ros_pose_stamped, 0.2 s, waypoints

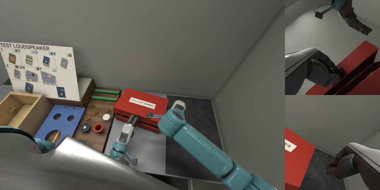R 447 5 168, 19 -4 -98, 97 -17 20, 0, tips 14 41 124, 22 50 126, 4 52 124. L 363 182 115, 89 5 -44, -44 -3 -90, 8, tips 16 -38 123, 21 -61 124, 4 -61 126. Base. Head 24 53. Camera 106 30 719, 56 24 -79, 40 -92 0
right_pose: {position: {x: 0.4465, y: 0.0053, z: 0.1680}, orientation: {x: 0.762, y: 0.641, z: 0.061, w: 0.077}}
right_gripper: {position: 0.0000}
right_thumb: {thumb_x: 0.0142, thumb_y: 0.0412, thumb_z: 0.1243}
right_index: {index_x: 0.0217, index_y: 0.0500, index_z: 0.1256}
right_middle: {middle_x: 0.0041, middle_y: 0.0520, middle_z: 0.1243}
left_pose: {position: {x: 0.3631, y: 0.1818, z: 0.1147}, orientation: {x: -0.618, y: 0.582, z: -0.364, w: 0.382}}
left_gripper: {position: 0.0079}
left_thumb: {thumb_x: 0.0161, thumb_y: -0.0381, thumb_z: 0.1231}
left_index: {index_x: 0.0211, index_y: -0.0614, index_z: 0.1239}
left_middle: {middle_x: 0.0041, middle_y: -0.0606, middle_z: 0.1256}
base: {forward: 0.0000, left: 0.0000, turn_left: 0.000}
head: {pan: 0.413, tilt: 0.919}

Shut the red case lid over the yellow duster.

right_pose: {position: {x: 0.4294, y: 0.0442, z: 0.1739}, orientation: {x: 0.713, y: 0.696, z: 0.059, w: 0.066}}
right_thumb: {thumb_x: 0.0156, thumb_y: 0.0449, thumb_z: 0.1233}
right_index: {index_x: 0.0207, index_y: 0.0474, index_z: 0.1247}
right_middle: {middle_x: 0.0041, middle_y: 0.0518, middle_z: 0.1238}
left_pose: {position: {x: 0.3599, y: 0.1826, z: 0.0955}, orientation: {x: -0.610, y: 0.570, z: -0.377, w: 0.401}}
left_gripper: {position: 0.0000}
left_thumb: {thumb_x: 0.0151, thumb_y: -0.0410, thumb_z: 0.1221}
left_index: {index_x: 0.0211, index_y: -0.0624, index_z: 0.1239}
left_middle: {middle_x: 0.0042, middle_y: -0.0572, middle_z: 0.1239}
base: {forward: 0.0000, left: 0.0001, turn_left: 0.000}
head: {pan: 0.411, tilt: 0.919}
